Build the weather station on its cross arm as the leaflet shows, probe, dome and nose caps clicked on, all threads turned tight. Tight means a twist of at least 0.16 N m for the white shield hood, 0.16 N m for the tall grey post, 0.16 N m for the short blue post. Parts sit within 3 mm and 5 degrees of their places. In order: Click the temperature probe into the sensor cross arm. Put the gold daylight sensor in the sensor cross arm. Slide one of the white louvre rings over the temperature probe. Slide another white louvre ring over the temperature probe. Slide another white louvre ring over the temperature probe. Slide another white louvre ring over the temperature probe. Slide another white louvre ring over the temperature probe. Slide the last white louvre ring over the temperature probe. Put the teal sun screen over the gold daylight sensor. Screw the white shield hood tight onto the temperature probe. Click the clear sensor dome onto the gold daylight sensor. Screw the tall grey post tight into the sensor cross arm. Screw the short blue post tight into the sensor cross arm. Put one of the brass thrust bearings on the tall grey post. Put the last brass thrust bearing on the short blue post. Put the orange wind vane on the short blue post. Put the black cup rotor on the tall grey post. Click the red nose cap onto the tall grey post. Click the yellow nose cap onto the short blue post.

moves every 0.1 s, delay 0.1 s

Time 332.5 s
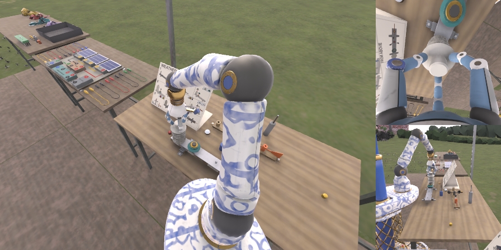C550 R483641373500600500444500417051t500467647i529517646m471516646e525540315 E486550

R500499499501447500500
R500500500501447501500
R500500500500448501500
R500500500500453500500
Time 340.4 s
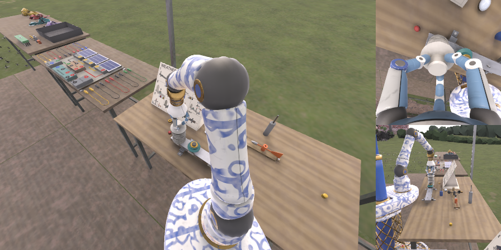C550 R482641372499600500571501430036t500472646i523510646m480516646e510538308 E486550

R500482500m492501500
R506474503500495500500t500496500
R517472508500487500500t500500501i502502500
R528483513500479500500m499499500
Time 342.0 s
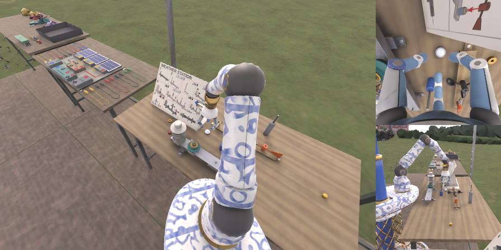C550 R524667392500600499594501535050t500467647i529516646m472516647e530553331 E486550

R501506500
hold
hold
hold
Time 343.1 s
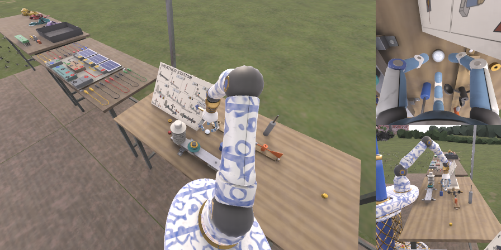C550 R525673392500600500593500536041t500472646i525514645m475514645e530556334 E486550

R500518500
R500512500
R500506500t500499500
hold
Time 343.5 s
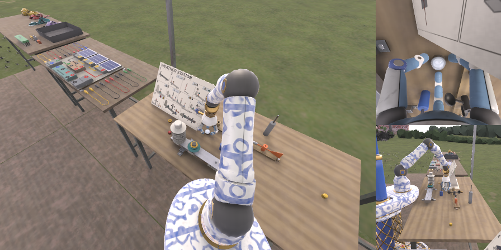C550 R525680392500600500593500536046t500469647i527516646m473516646e530560337 E486550

hold
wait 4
Rt500505500i496498500m503498500
hold
Rt500505500i496498500m504498500
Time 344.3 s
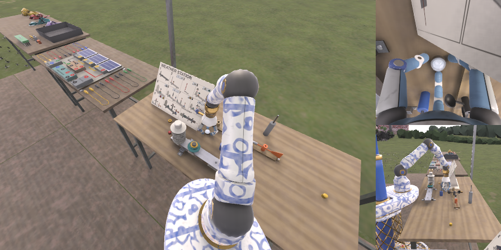C550 R525680392500600500593500536041t500472647i525514646m475515646e530560337 E486550

Rt500505500i496498500m504498500
Rt500505500i496498500m503498500
Rt500505500i496498500m503497500
Rt500505500i496497500m503497500
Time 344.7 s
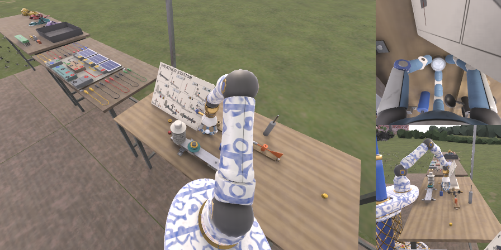C550 R525680392500600500593500536031t500478647i520512646m479512646e530560337 E486550

Rt500505500i496497500m504498500
Rt500502499i498498499m502499499
Rt500507497i492495496m509495496
Rt500511494i485492492m514491492
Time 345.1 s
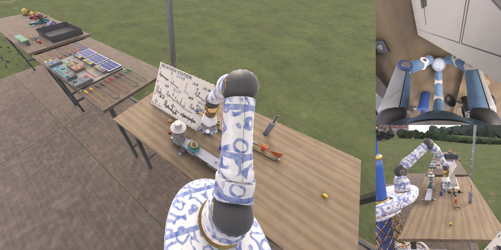C550 R525680392500600500593500536028t500480647i519511647m480512646e530560337 E486550

Rt500513494i484491492m516490492
R500493499500499500500
R500481499500498500500t500509496i488493494m511493495
R497469496500493500500t500504498i493496497m506496497
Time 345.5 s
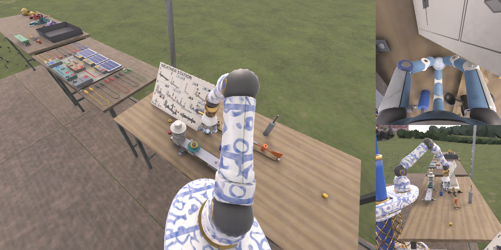C550 R525677392500600501593500537020t500483645i516509645m484510645e530557335 E486550

R493459490500484500500t500505498i492495496m507496497
R490457484500476500500t500506497i491495495m508495496
R488461481499471500500t500507497i490494495m509495496
R488468481499469500500t500508496i489494494m510495495
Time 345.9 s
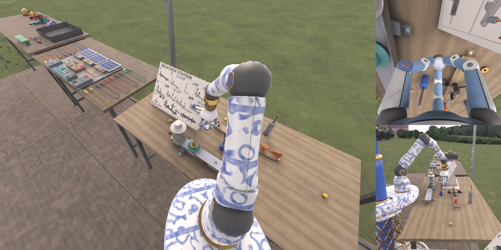C550 R521659386500600501576499565021t500483645i516509645m483509645e531546323 E486550

R487474480499468500500
R487479479499468500500
R487482480499468500500t500509496i488494494m512494494e504488481
R488486480499468500500i487493493m513494494
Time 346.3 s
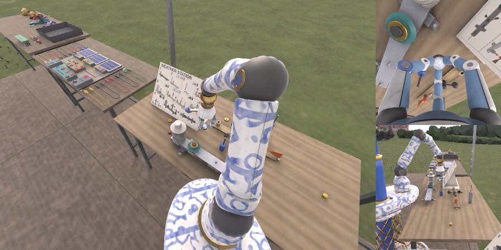C550 R515650377500600500536499593021t500483645i517509645m483509645e532540314 E486550

R488490480500468500500
R487493480500469500500
R487496480499469501500
R487500480499468501500
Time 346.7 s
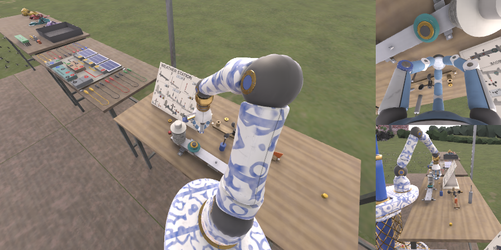C550 R510647368500600501489500599021t500483645i517509645m483509645e531536307 E486550

R487504479500468500500
R488509480500470500500
R489514481499472500500
R491514486499477500500
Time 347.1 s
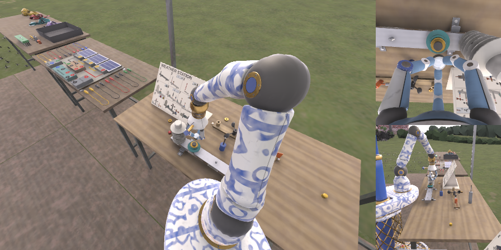C550 R505651359501600500446500584021t500483645i517509645m483509645e531535304 E486550

R493512490500485501500
R496508494500492501500
R499503498500497500500
hold
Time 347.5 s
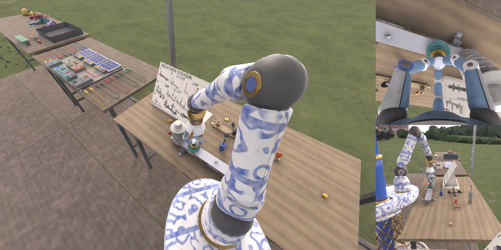C550 R503654356500600500433500575021t500483645i517509645m483509645e531535306 E486550

hold
hold
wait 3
R501501500501500502500
R501502499503500503500
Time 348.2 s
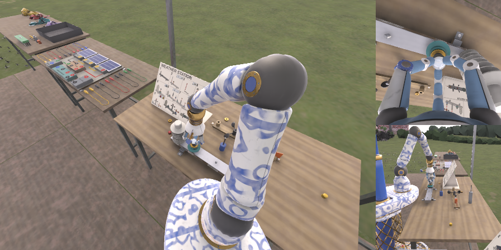C550 R503654356499600501434499575021t500483645i517509645m483509645e531535305 E486550

R502503499504500504500
R502503499504500504500
R502504499503500503500
R501506499
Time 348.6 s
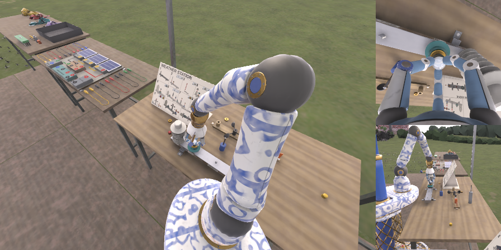C550 R504656356494600506434491574021t500483645i517509645m483509645e532534303 E486550

R500507500
R499506500
R500504500i486494493m513495493
hold
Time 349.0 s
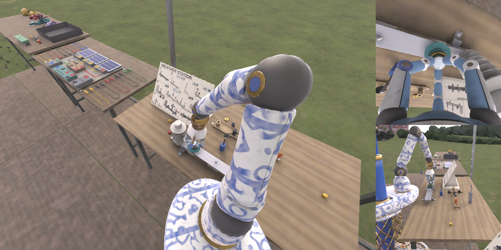C550 R503658356494600506434491574021t500483645i517509645m483509645e533535305 E486550

hold
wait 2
R500502500t500515492i479490488m520491489
R500504500t500518490i476488485m524489486
R500505500
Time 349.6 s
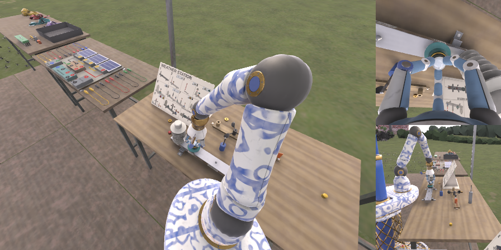C550 R503659356494600507434491574020t500484644i516509645m483509644e533535306 E486550

R500506500
R500508501i476487484m524488485
R500508501i476486484m523487485
hold
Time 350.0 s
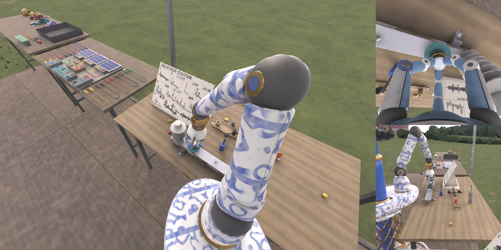C550 R503659357494600507434491574020t500484644i517510645m483510644e532536306 E486550

hold
R500504501t500509496i487493494m512493494
R500500501t500501500i499500500m501500500
Rt500499500i501500500m499500500
Rt500499500i501501500m499501500
Rt500498500i501501500m498501500
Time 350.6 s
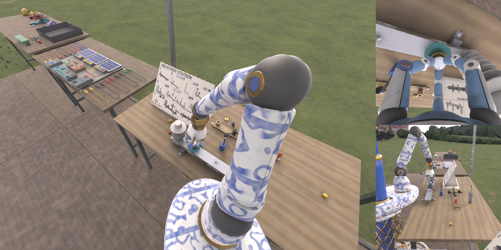C550 R504659356494600506434491574024t500482645i518510645m482510645e533535306 E486550

R500498500t500498500i502501500m498502500
R501487501t500490501i507505501m492505501
R505475502500501500500t500488501i508505501
R518468506499504500500t500491501
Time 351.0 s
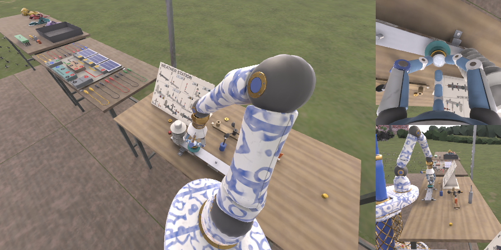C550 R504653357494600506434491575039t500473646i524514646m476514645e532533301 E486550

R533468510498507500500t500496501m497501501
R544475514498510499500m499501501
R549483515497511499500e513501497
R551488515497511499500e517504504
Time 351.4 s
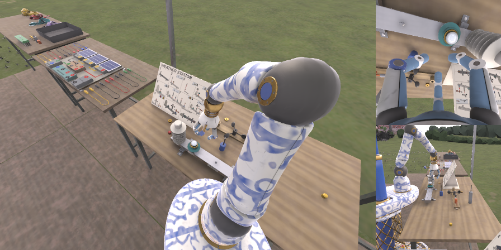C550 R522642362495600504445494583046t500469646i527516646m473516646e536532295 E486550

R552491516498511498500e517505507
R553494515498512497500
R552496515498512498500
R552496516498512498500
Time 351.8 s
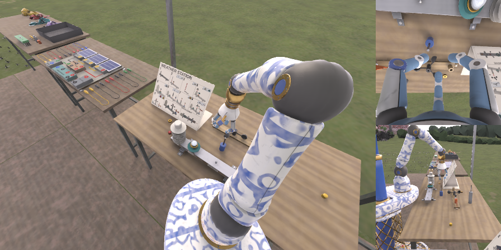C550 R544639369497600501460498592046t500469647i527516646m473516647e543535299 E486550

R553496515498512498500
R552497515499511498500
R552498515499511498500
R553498515500512499500
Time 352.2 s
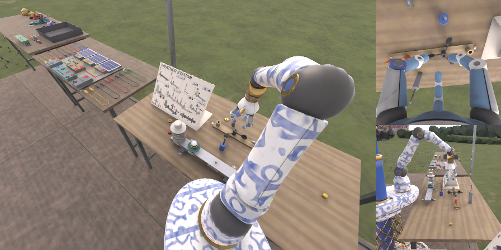C550 R567637376499600499477501597046t500469647i527516646m473516647e552540305 E486550

R553498516500512499500
R552497515500512499500e524520514
R551497515501512499500e524522514
R552497515501511499500e523524515
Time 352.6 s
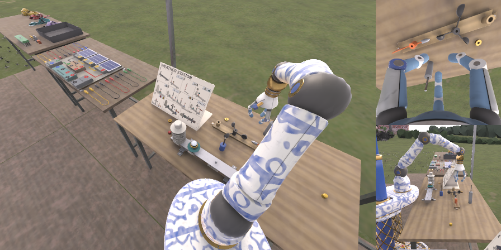C550 R590636382499600499495501600046t500469647i527516646m473516647e563549312 E486550

R551497515500511499500
R548496515500511499500
R542496513501509499500
R529496509501506499500
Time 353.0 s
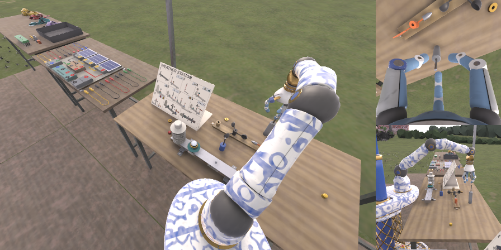C550 R611634389499600499511501599046t500469647i527516646m473516647e571562320 E486550

R517497505500504499500
R507499503
R502500501
hold
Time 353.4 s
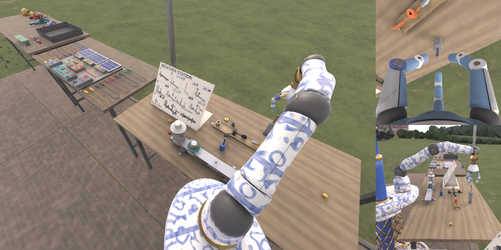C550 R616633390499600499514501599046t500469647i527516646m473516647e573567322 E486550

hold
hold
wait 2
R500507499501500499500
R500515498
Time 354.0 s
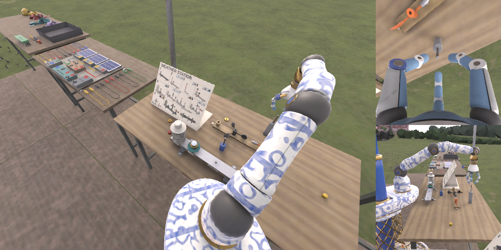C550 R616633390500600499514501599046t500469647i527516646m473516647e573566322 E486550

R500522498
R500527499
R500530500
R500530500
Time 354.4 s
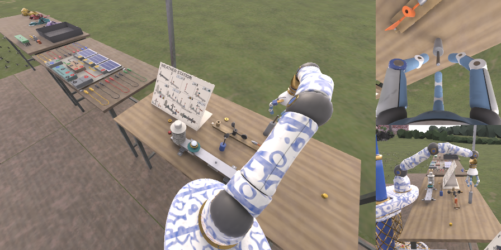C550 R616644390500600500514500599046t500469647i527516646m473516647e574568322 E486550

R500528500
R500526500
R500521500
R500514499
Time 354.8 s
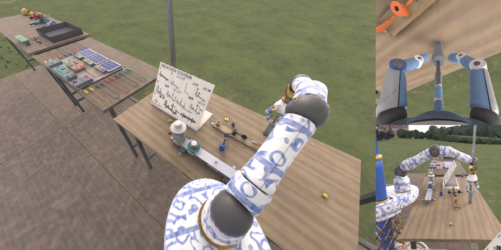C550 R616656390500600500514500599046t500469647i527516646m473516647e576571324 E486550

R500507499
hold
hold
hold
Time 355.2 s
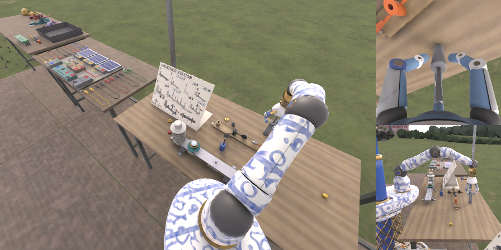C550 R616659390500600500514500599046t500469647i527516646m473516647e576572324 E486550

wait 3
Rt500505500i496498500m504497500
hold
Rt500505500i496498500m504497500
Rt500505500i496498500m504497500
Rt500505500i496498500m504498500
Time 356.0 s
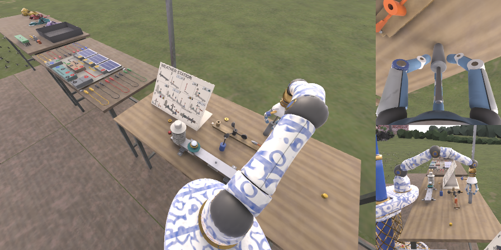C550 R616659390500600500514500599036t500475647i523514646m477513647e576572324 E486550

Rt500505500i497498500m505498500
Rt500505500i496497500m505498500
Rt500503499i496497499m504497498
Rt500511495i486492493m514491492
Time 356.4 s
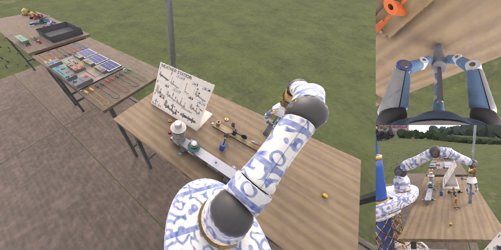C550 R616659390500600500514500599029t500479647i521512647m481512647e576572324 E486550

Rt500519490i477487486m523486485
R499494500500499500500t500521489i474485484m525485484
R498483499500497500500
R495474495500491500500
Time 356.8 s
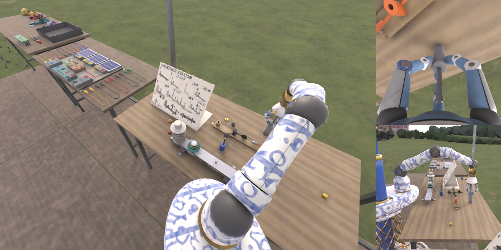C550 R616657389500600500513500599026t500481646i519512646m482510646e575570323 E486550

R490470490500481501500i476485485
R487469488501475501500e498477481
R487471488500474500500e497479480
R489477489500477500500e496483485
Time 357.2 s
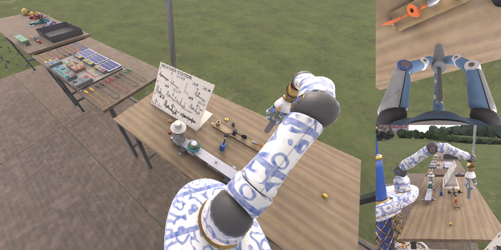C550 R611644385500600501484499599026t500480646i519511646m482510646e574560315 E486550

R491483493500483501500e497488490
R495489496500490501500
hold
hold
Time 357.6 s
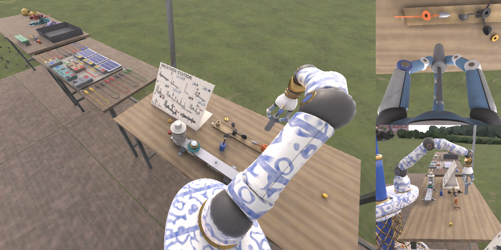C550 R608638382500600501463499593026t500480646i519511646m482510646e573557312 E486550

hold
B501502498
B502507492
B505515484
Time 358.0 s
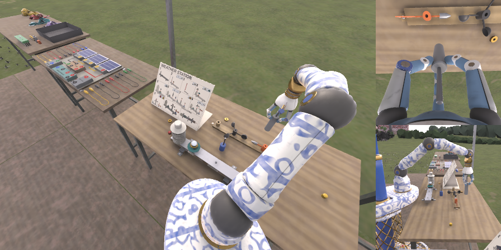C550 R608639382499600501463499593026t500480646i519511646m482510646e572557312 E486550

B508523475
B512531467
B514537460
B517543453
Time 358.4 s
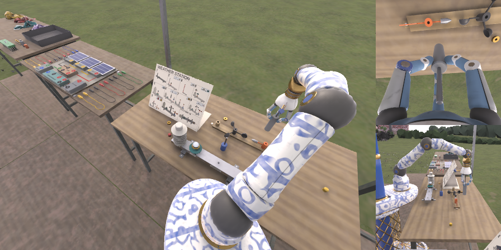C550 R608639382499600501463499593026t500480646i519511646m482510646e571557312 E486550

B519549446
B521554441
B523558436
Rm525487485 B525561433
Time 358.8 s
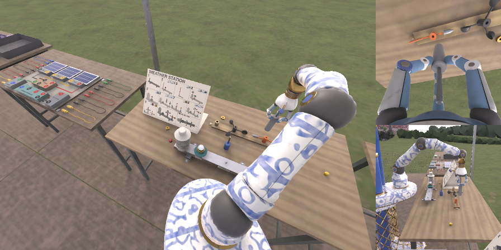C550 R608638383499600501463499593026t500480646i519511646m482510646e571557312 E486550

B526564430
B527565429
B527565428
B526564429
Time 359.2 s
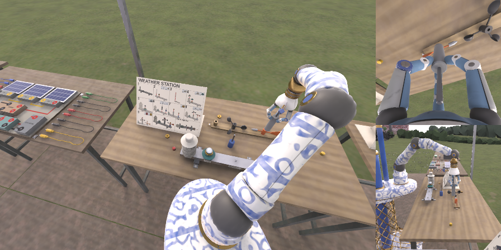C550 R608638383499600501463499593026t500481646i519511646m482510646e571557312 E486550

B525562431
B525560433
B523557437
B521553442
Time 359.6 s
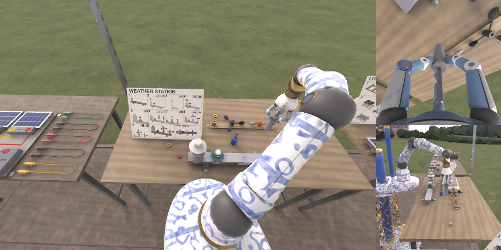C550 R608638383499600501463499593026t500481646i519511646m482510646e571557312 E486550

B519548448
B516542454
B513536461
B510529469
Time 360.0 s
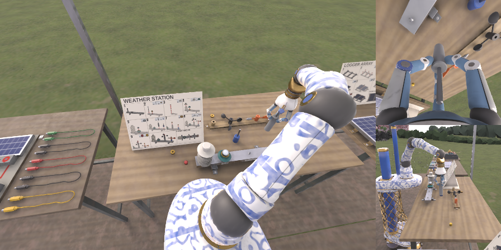C551 R608638382499600501463499593026t500481646i519511646m482510646e572557312 E486550

B508521477
B505514485
B502506493
hold
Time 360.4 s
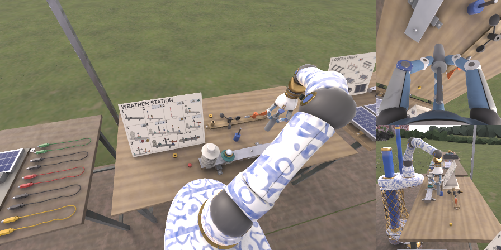C551 R608639382499600500463499593026t500481646i519511646m482510646e573557312 E486550

hold
hold
hold
hold
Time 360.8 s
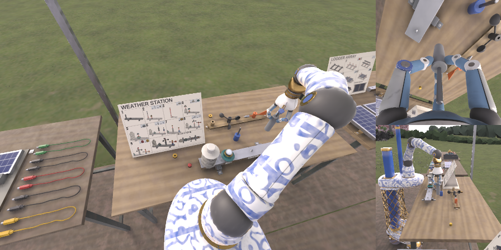C550 R608638382499600501463499593026t500481646i519511646m482510646e573557312 E486550

hold
R497498497500493500500
R493496493500486500500
R489494489500478500500
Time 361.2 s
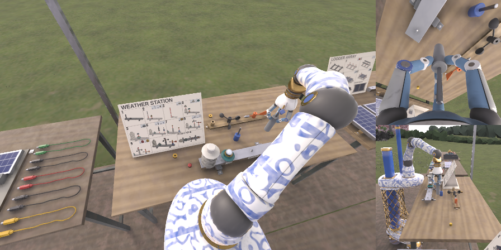C550 R607638381499600500454499589026t500481646i519511646m482510646e572555311 E486550

R487493486500472500500
R485493484500469500500
R484493484500468500500t500520489i475485484m524486485
R485492485500467500500
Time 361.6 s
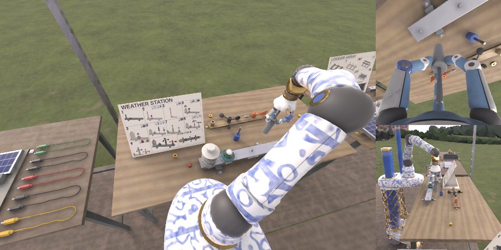C550 R601635375500600500419500559026t500481646i519511646m482510646e570549303 E486550

R485492484500467500500
R485493484500468500500
R485493484500468500500
R485493484500468500500e497491482
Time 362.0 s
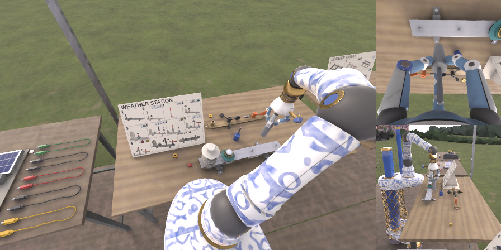C550 R594633367501600500401501514025t500481646i519512646m482510646e567544296 E486550

R485492484500468501500
R485492484500468501500
R485493485500467500500
R485493485500467500500
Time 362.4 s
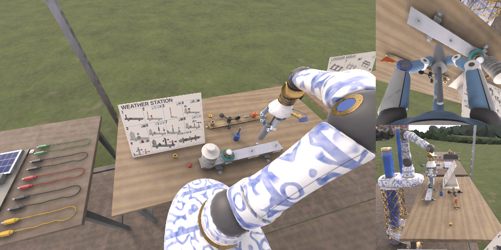C550 R588630360501600500406501465025t500481646i519512646m482510646e564540288 E486550

R485493485500468500500
R486493485500470500500
R488493486500473500500
R491495490500481501500
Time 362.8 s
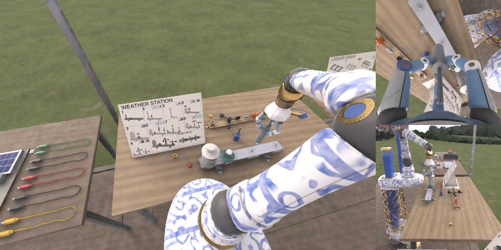C550 R582627354501600500432501427025t500481646i519512646m482510646e559536281 E486550

R495497495500489501500
R498499498500494500500
hold
hold
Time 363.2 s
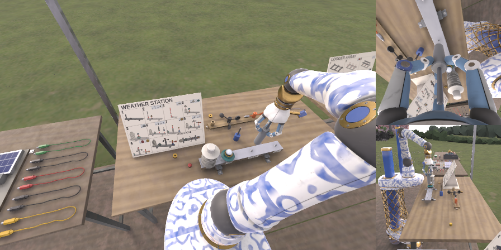C550 R580627352500600500440501420025t500481646i519512646m482510646e558535280 E486550

hold
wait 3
R500508500
R500517499
R501524499
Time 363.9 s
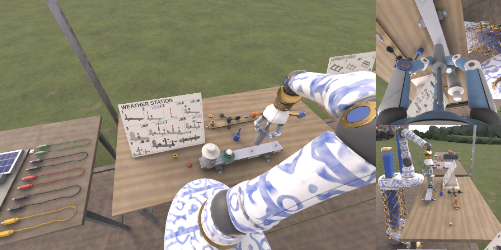C550 R580630352500600500440500420025t500481646i519512646m482510646e560536280 E486550

R502527499
R501526499
R500523499
R499517499
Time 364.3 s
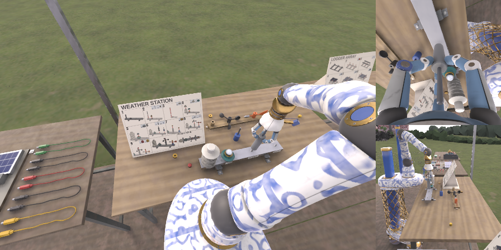C550 R581642352500600500440500420025t500481646i519512646m482510646e565539283 E486550

R500511500500500500500
R499509500
R499509499
R500506498
